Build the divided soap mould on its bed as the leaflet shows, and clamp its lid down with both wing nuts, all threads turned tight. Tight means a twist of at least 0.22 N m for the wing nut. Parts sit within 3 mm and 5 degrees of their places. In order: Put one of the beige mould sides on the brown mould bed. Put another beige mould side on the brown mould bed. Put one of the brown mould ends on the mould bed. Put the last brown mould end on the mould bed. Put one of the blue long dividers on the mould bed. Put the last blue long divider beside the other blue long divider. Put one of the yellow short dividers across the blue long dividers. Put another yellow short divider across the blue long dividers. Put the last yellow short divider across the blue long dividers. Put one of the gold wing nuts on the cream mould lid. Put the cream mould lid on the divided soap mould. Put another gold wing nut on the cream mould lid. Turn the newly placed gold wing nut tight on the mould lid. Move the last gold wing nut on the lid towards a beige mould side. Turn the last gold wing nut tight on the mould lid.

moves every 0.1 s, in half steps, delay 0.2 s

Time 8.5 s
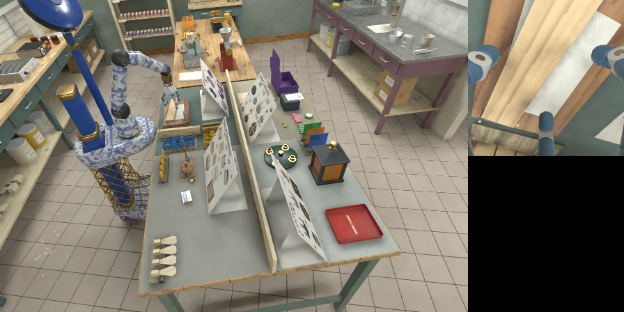C544 R379749652500600500600500503099t500442647i549529647m451529647e341640597

hold
R499518494
R499534489
R501538493
R498534496
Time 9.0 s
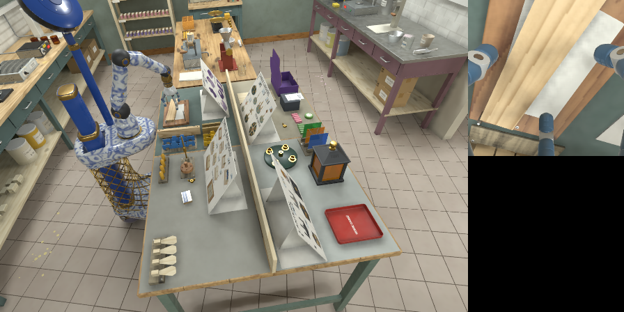C544 R379752651500600500600500503101t500441647i550529647m450529647e341641598

R499532498
R500528500
R500518500
hold
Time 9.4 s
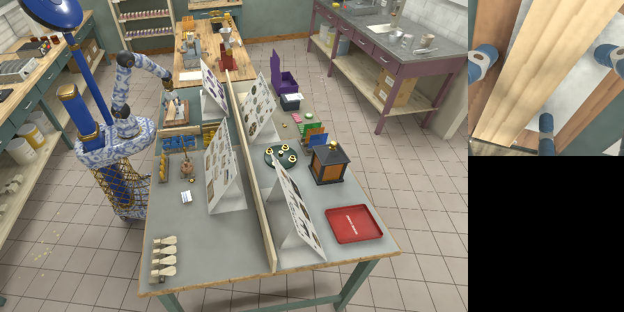C544 R379759650500600500600500503101t500441647i550529647m450529647e347643598

hold
hold
Rt500507500i497498500m503498500
hold
hold
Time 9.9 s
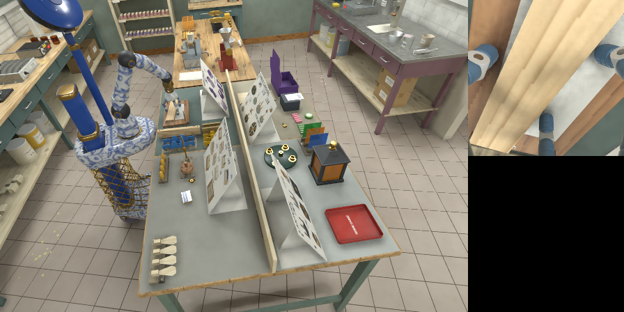C544 R379761650500600500600500503101t500441647i551529647m450530647e348643599

Rt500501500i496498500m504497500
Ri496498500
Rm504497500
Rt500501500i496498500m504498500
Rt500503500i496497500m504498500
Rm504498500
Rt500504500i496497500m504498500
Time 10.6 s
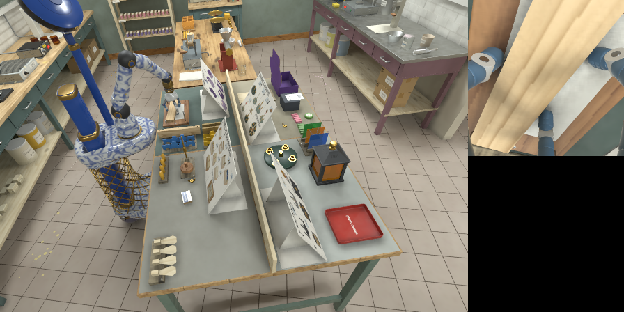C544 R379761650500600500600500503087t500448647i544526647m456526647e348643599

Rt500504500i496498500m504497500
Rt500499500i496498500m504497500
Ri496498500m504497500
Ri496497500m504498500
Ri495497500m505498500
Ri495497500m505498500
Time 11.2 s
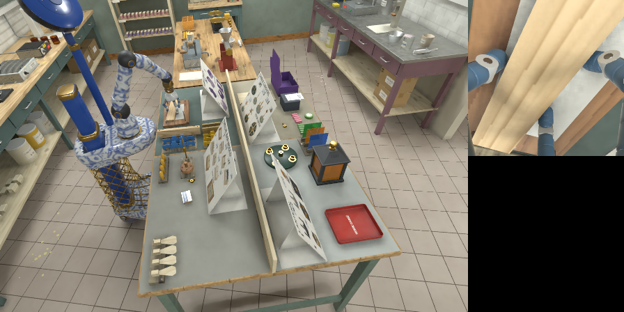C544 R379761650500600500600500503077t500449647i539522647m461522647e348643599

Ri495497500m505497500
Ri495497500m504497500
Ri495497500m504497500
Ri499499500m505497500
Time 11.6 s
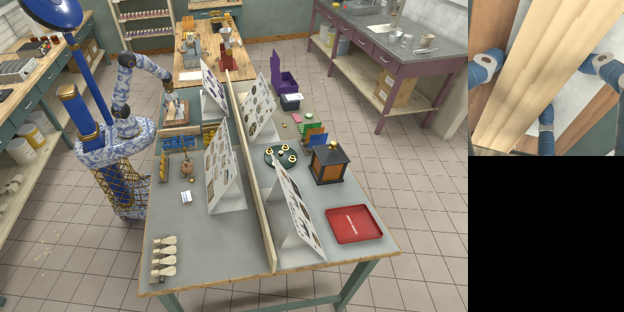C544 R379760650500600500600500503071t500449647i534520647m466520647e348643599

Rm505497500
Rm505497500
Rm505497500
Rm505496500
Rt500500499m505496499
Rt500504499i494497498m505496498
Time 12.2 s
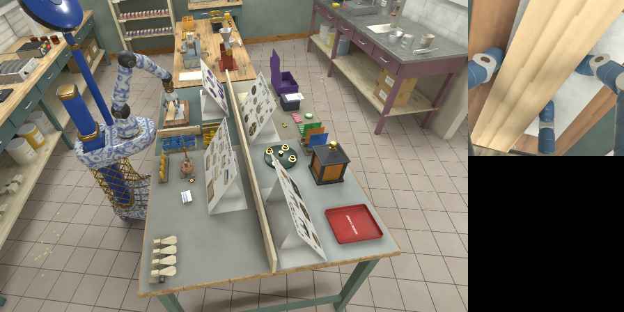C544 R379760650500600499600500503067t500448647i533519647m471518647e348643599

Rt500511499i487492496m511492496
Rt500518498i480489493m517489493
Rt500518498i484490494m516488493
Rt500521496i489489495m513487493
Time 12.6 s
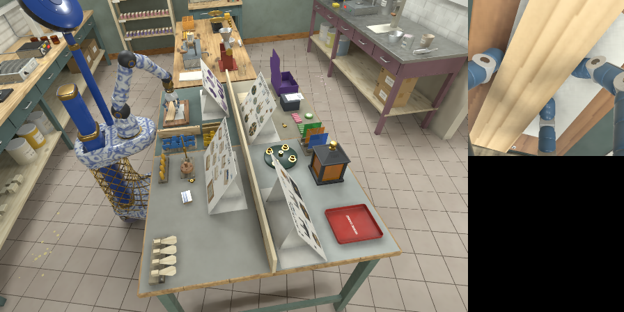C544 R379761650500600500600500503058t500449646i526517645m476516646e348643599

Ri496488497m507486495
Rt500520497i498488498m504486496
Ri499487498m503485496
R500498500
R500494500i499486497m502484496
R500488500502500499500
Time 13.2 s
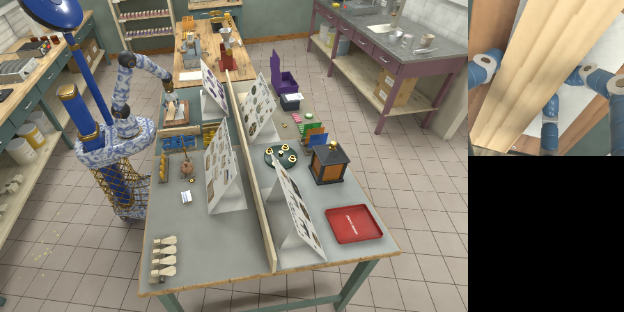C544 R379761650500600500600500503049t500449646i518515644m484515644e348643599

R500484500t500520497i500486498m501484497
R500482500i491491495m510490494e494496492
R500482500e496498491
R500486500e494498496
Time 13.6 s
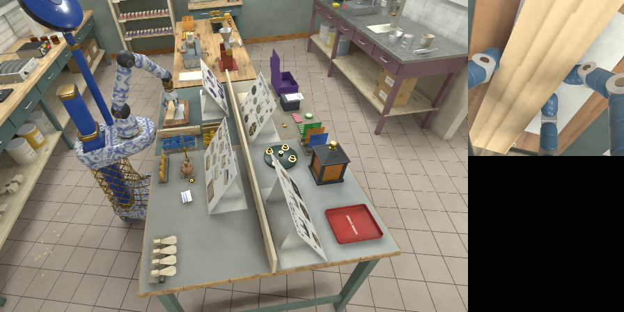C544 R379759650501600501600499503049t500448646i519514644m483514644e346643598

Ri493491496m507488495e496500500
hold
hold
Ri495490497m505487496
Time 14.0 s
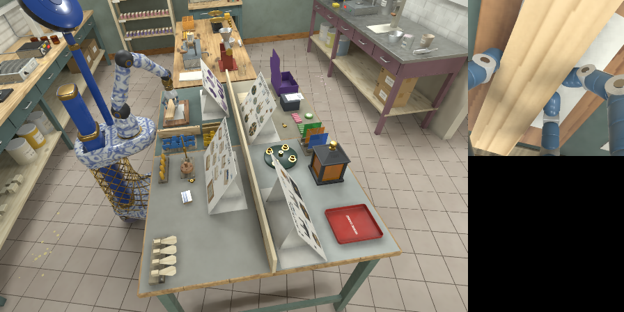C544 R379756651501600500600499503046t500448646i516515643m487515643e345642597

R500482500501498502500
R499452503500496500500
R500426509500488500500
R499408518500478500500
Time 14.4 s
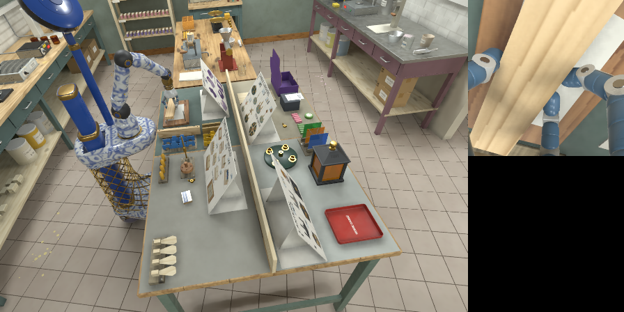C544 R379753651500600501600500504046t500448646i516515643m487515643e344642597

R498398525500466500500i496489496m504486495
R495396533498458501500
R495400537498450501500
R495406542500444500500
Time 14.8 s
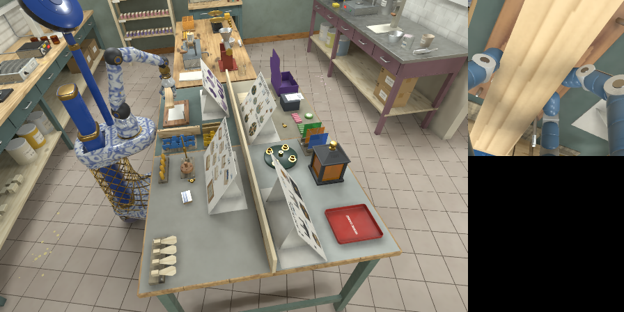C544 R379733655501600501597499524046t500448646i516514643m486514643e332638597

R492418544500440500500
R487436543498438501500i497488497m503486496
R484456541499436503500e539508498
R479474536501436502500e539510498
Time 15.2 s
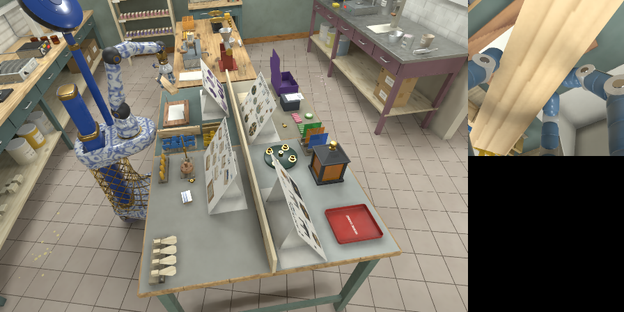C544 R377715664501600500579499561046t500448646i516514643m486514643e330638598

R478490532500438500500
R475502531500438500500
R472512531500438500500
R470520530500436500500
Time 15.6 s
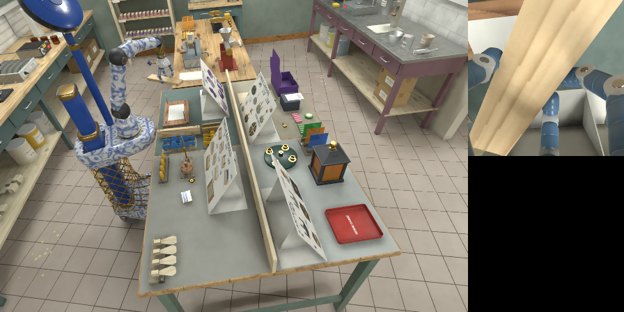C544 R372710672500600500542500591046t500448646i516514643m486514643e337639598

R469528528500438500500
R468536526501438502500i498488497m502485496
R467542524501438502500e544518508
R466544522500438500500e543520513
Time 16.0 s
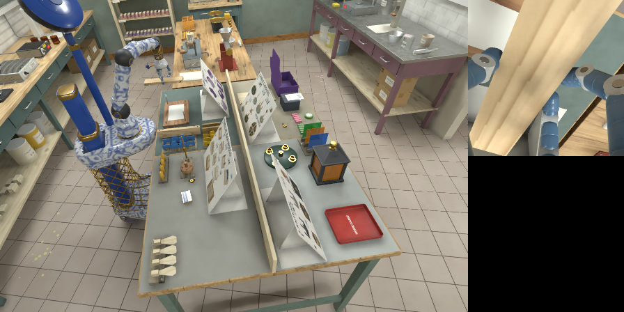C544 R366716678500600500495500600046t500448646i516514643m486514643e344642600

R464550521500436500500e542522518
R464554521500438500500e541526521
R464556521502438499500
R464556521503438501500
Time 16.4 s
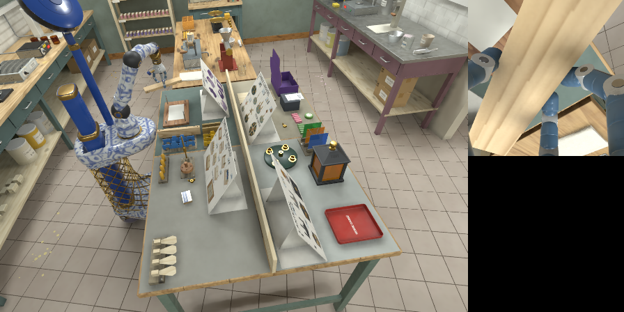C544 R358726683500600499449501586046t500447646i516513643m486514643e353646603

R462558522501438502500i499488497m501485497
R462560522500436500500
R462560522500436500500
R463560519502438499500
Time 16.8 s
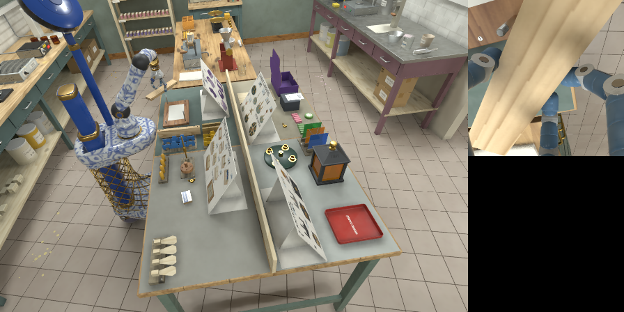C544 R350740688499600499415500553046t500447646i516513643m486513643e362653610

R465564519503440501500e532544545
R468562517500446500500i500488497e527546545
R474558514500458500500
R481550511502470499500
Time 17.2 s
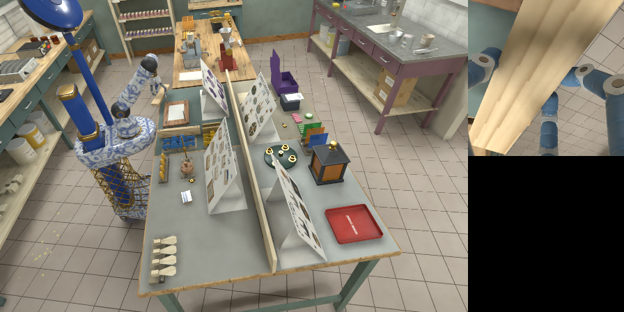C544 R343754692499600499400499509046t500447646i516513643m485513644e369662619

R489534505502482499500
R496514502
hold
Ri501488498
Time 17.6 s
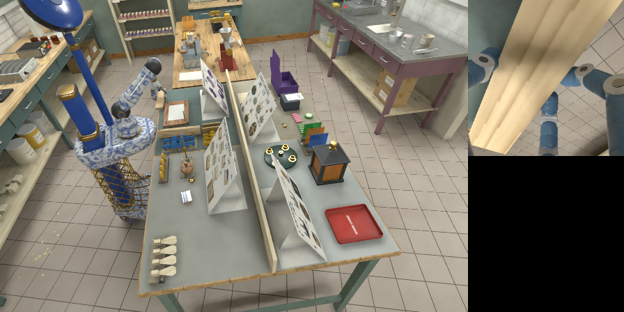C544 R339763694500600499401500489046t500447646i516513643m486513644e371669627

hold
hold
hold
R499500498500498500500
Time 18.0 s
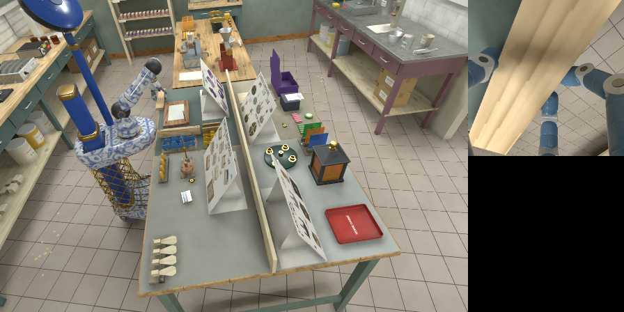C544 R339763694500600499401500489046t500447646i517513643m486513644e371669627

R497502499
R497504499500498500500
R497504499
R500502500
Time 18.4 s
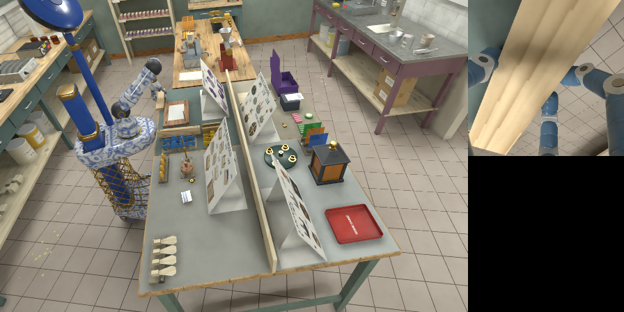C544 R339764694500600499401500488046t500447646i517513643m486513644e371669627

R500502500
R500504500
hold
R500498500
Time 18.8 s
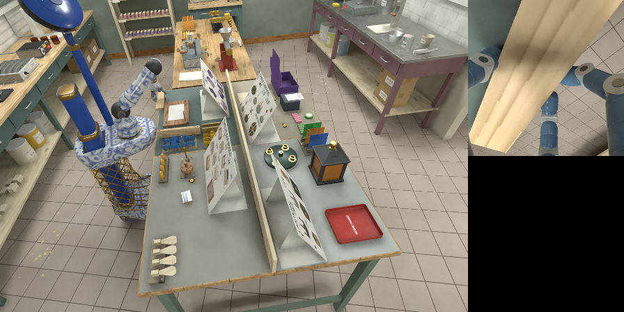C544 R339765694500600499401500488046t500447646i517513643m486513644e372669627

hold
hold
hold
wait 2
Rt500513499i500493499m502495498
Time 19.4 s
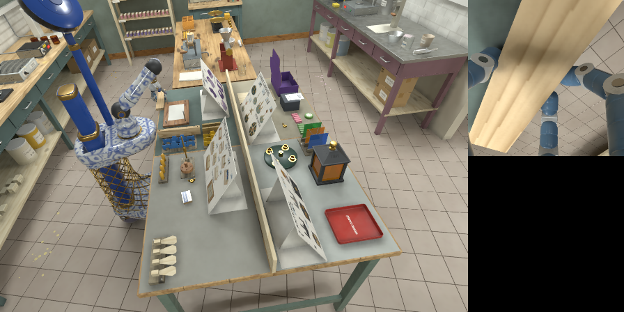C544 R339765694500600499401500488047t500447646i517513643m486514644e371669627

Rt500502500i500499500m500498500
R499498498t500499500i501500500m499500500
Rt500499500i502500500m498500500
Rt500499500i503501500m497501500
Rt500498500i503501500m497501500
Rt500494500i512505501m488504501
Ri517507502m482506502
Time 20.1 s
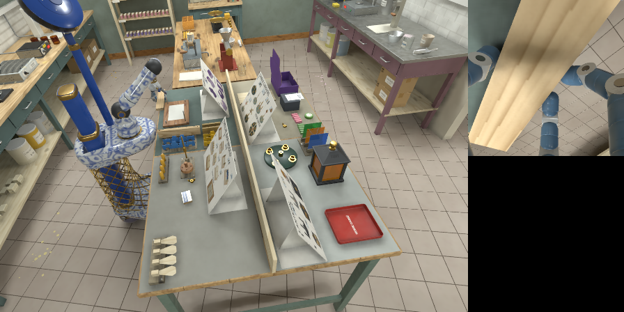C544 R339764694500600499401500488052t500444646i518514644m484515644e371669627

Rt500498500i519508502m479508502
R500498500t500502500m484506502
R500488500t500504500i508503501
R500476500499500498500t500505500
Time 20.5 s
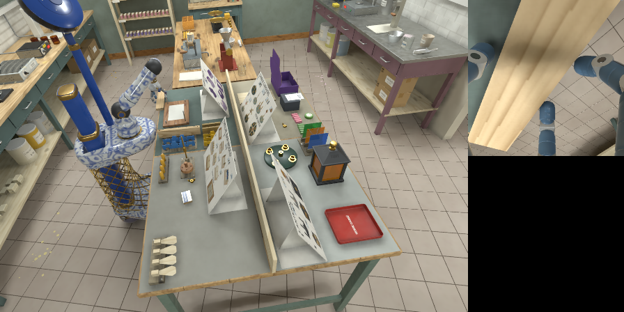C544 R339764694500600499401500488079t500439646i535521646m466521646e371669627

R497464499501500493500t500505500
R490458498501500484500t500505500
R478472495504500465500t500505500
R466494494505500449500t500503500i497499500m502498500
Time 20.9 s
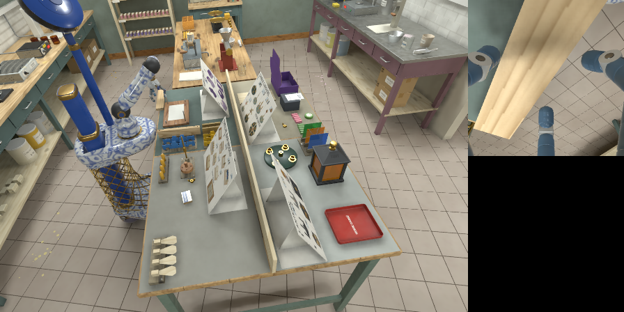C544 R339758694504600500401504488083t500445646i540523646m460523647e370666626

R462506494507498444500t500507500i493496500m507496500e405466557
R466512494508498441500t500512500i490494500m510494500e410488568
R472518493508498441500t500512500i490494500m510495500e413510578
R473522495507500439500t500512500i496498500m505497500e413530589
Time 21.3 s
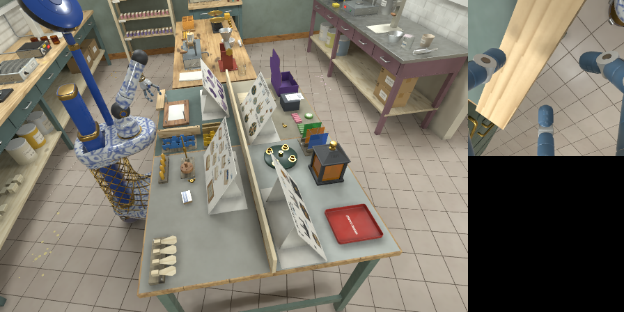C544 R333757693539592504409539488073t500451646i537521647m463521647e353657633

R478526495509500439500t500501500m502499499e414548595
R483528497507498439500t500507499i490495498m510494497
R487530495507498439500t500502500i498499500m501499500
R489534496507498439500t500505499i495497499m505497499e397586578
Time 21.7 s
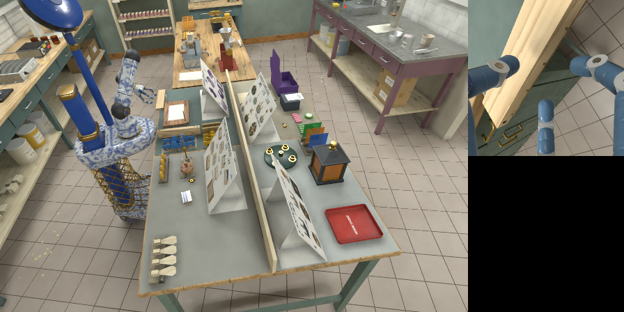C544 R329761692574566510434575492056t500462647i530518647m470517647e335662651

R494536496507500439500t500514496i486491494m514492494e378584561
R497534497506500442500t500502501i503501501m497502501e370582543
R497528497506498451500e389578527
R499522498505498463500t500494502e418564514
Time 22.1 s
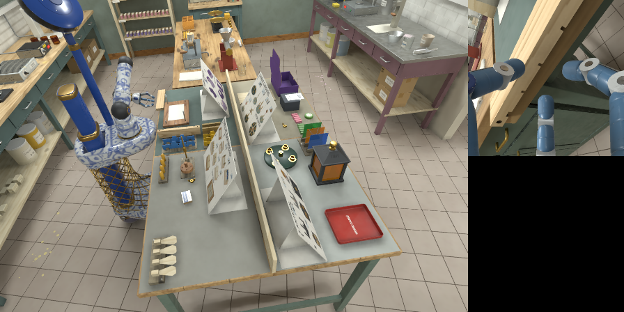C544 R328767692595528512473596496033t500472644i520511644m481511643e313679667

R501514497503500479500e454538506
Rt500499500
hold
R500500500
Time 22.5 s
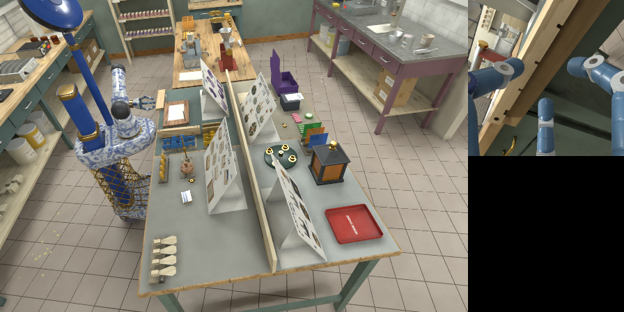C544 R328770692599505513495600500049t500467646i528516647m472516647e295692671

R503500501
R518496505e496490495
R532494507e491482491
R534494506e489482490
R531496505e487486491
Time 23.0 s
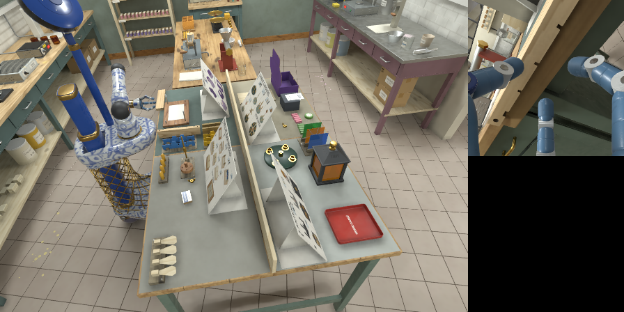C544 R329769692599505513495600499050t500467647i529516647m471517647e294691670

R529496504
R526498503501500502500
R516500501
hold
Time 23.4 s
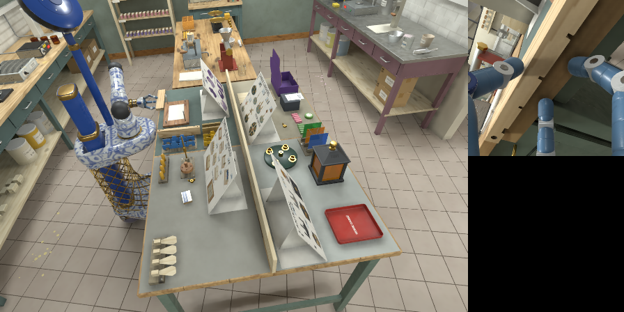C544 R336768693599505513495600499050t500467647i529516647m471517647e293688669

Rt500505500i495498500m504498500
hold
Rt500505500i495498500
Rt500500499i495497500m504497500
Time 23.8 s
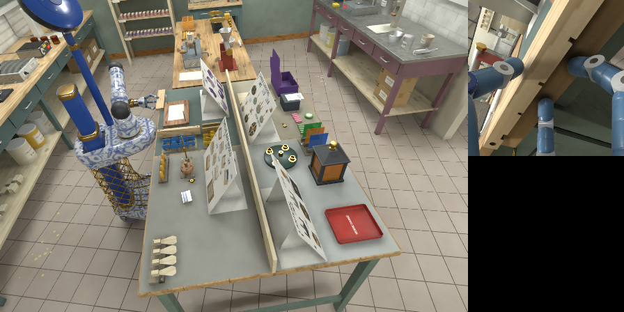C544 R338769694599506514494600500049t500468647i528516647m471516647e293688669

Rt500500499i495497500m504497500
Ri495497500m504497500
Ri495497500m505498500
Rt500501500i495497500m505498500
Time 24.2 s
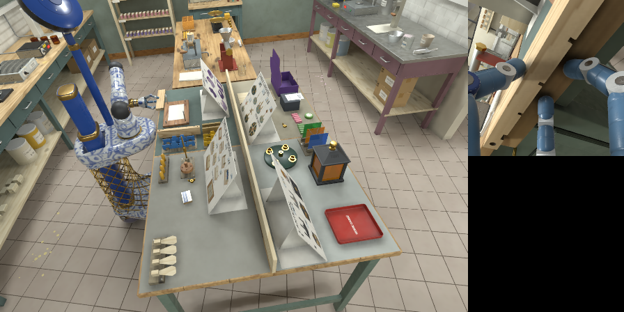C544 R338769694599506513494600500042t500469647i524514647m475514647e293688669

Rt500500501i495497500m505498500
Rt500500501i495497500m504497500
Rt500500499i495497500m504497500
Rt500500499i495497499m504497500
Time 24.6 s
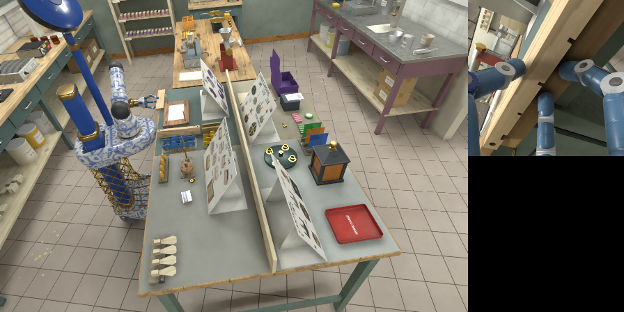C544 R338769693599506513494600500036t500469647i520511647m480512647e294688669

Ri495497499m505498500
Ri495497500m505498500
Ri496498500m504497500
Ri496498500m504497500
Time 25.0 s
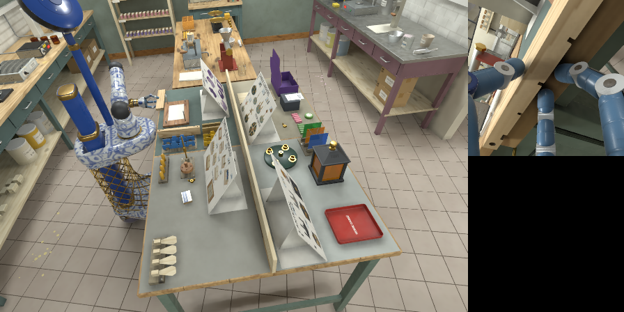C544 R338769694599506513494600500029t500468646i515509647m484509647e294688669

Ri495497500m504497500
Rm504497500
Ri496497500m504497500
Ri495497500m505497500
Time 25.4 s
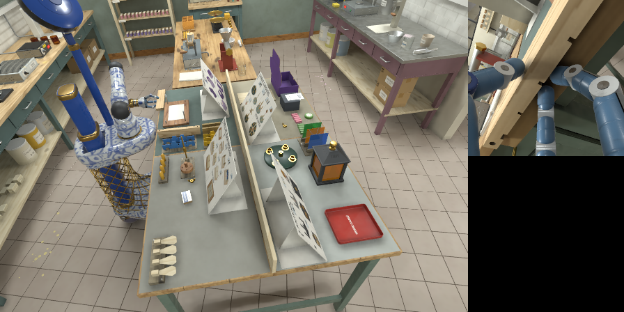C544 R338769694599506514494600500023t500468646i511506647m488507647e293688669

R505498502m505498500
Ri496498500m505498500
Rt500502499i497498498m503499498
Rt500509498i489494493m510494493
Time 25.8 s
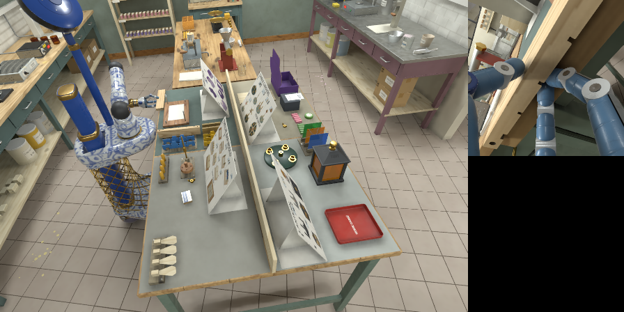C544 R337769694599506513494600500016t500468646i507504647m492504647e293688669

Rt500515495i482490487m517490487
Rt500517494i480488485m520489485
Rm520490486
hold
Rm519490487
